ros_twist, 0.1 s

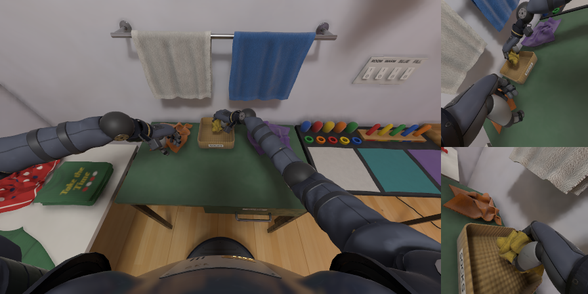R 709 18 894, 22 26 -94, 62 70 34, 14, tips 14 28 125, 21 57 126, 3 57 126, -13 54 122, -28 51 110. L 475 189 1003, 1 0 -100, -84 53 -1, 36, tips 15 -21 124, 21 -72 125, 4 -73 125, -13 -72 122, -28 -75 110. Base. Head 0 52. Camera 125 0 1457, 62 0 -79, 0 -100 0

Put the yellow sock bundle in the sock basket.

right_twist: {linear: {x: 0.010, y: 0.004, z: -0.129}, angular: {x: 0.00, y: 0.00, z: 0.00}}
right_gripper: {position: 0.000}
right_thumb: {thumb_x: 0.000, thumb_y: 0.000, thumb_z: 0.000}
right_index: {index_x: 0.000, index_y: 0.000, index_z: 0.000}
right_middle: {middle_x: 0.000, middle_y: 0.000, middle_z: 0.000}
right_ring: {ring_x: 0.000, ring_y: 0.000, ring_z: 0.000}
right_little: {little_x: 0.000, little_y: 0.000, little_z: 0.000}
left_twist: {linear: {x: 0.000, y: 0.000, z: 0.000}, angular: {x: 0.00, y: 0.00, z: 0.00}}
left_gripper: {position: 0.036}
left_thumb: {thumb_x: 0.000, thumb_y: 0.000, thumb_z: 0.000}
left_index: {index_x: 0.000, index_y: 0.000, index_z: 0.000}
left_middle: {middle_x: 0.000, middle_y: 0.000, middle_z: 0.000}
left_ring: {ring_x: 0.000, ring_y: 0.000, ring_z: 0.000}
left_little: {little_x: 0.000, little_y: 0.000, little_z: 0.000}
cmd_vel: {linear: {x: 0.000, y: 0.000}, angular: {z: 0.00}}
head: {pan: 0.00, tilt: 0.00}
